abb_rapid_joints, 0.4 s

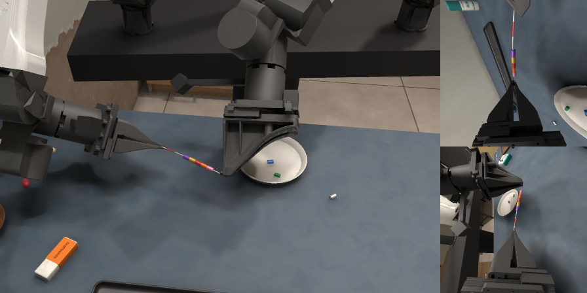R joints -14 49 88 78 37 103, 443 -228 71, -15 86 -49, 64 -29 -71, 0. L joints 49 44 86 5 122 108, 500 -126 80, 80 -11 -60, -56 25 -79, 5. Camera 913 -154 525, -72 3 -70, 3 100 1
T_ROB_R: MoveAbsJ [-13.9,49.2,88.1,78.4,37.4,102.6], vmax, fine, tool0;
T_ROB_R: g_MoveTo 0.0;
T_ROB_L: MoveAbsJ [49.2,43.9,85.7,5.2,122.1,108.0], vmax, fine, tool0;
T_ROB_L: g_MoveTo 5.0;

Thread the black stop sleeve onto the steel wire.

T_ROB_L: MoveAbsJ [49.2,43.9,85.7,5.2,123.3,108.0], vmax, fine, tool0;
T_ROB_L: g_MoveTo 0.0;
